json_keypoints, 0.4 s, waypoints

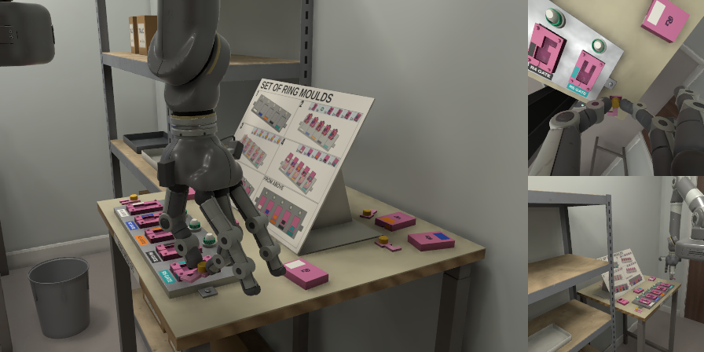R 312 -230 70, 2 -3 -100, 47 -88 4, 12, tips 0 -19 175, 30 103 173, 0 16 177, -30 103 172. Base. Camera 95 -827 376, 45 85 -28, 89 -46 0
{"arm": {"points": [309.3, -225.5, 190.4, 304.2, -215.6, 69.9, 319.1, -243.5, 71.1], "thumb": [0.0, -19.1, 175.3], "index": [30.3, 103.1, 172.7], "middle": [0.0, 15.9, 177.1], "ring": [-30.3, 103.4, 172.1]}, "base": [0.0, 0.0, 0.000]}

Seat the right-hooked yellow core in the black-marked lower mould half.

{"arm": {"points": [311.7, -188.6, 196.9, 306.0, -186.3, 76.7, 324.6, -193.7, 77.3], "thumb": [0.0, -12.3, 172.9], "index": [30.3, 97.5, 175.6], "middle": [0.0, 5.7, 173.0], "ring": [-30.3, 94.7, 176.5]}, "base": [0.1, 0.0, 0.000]}
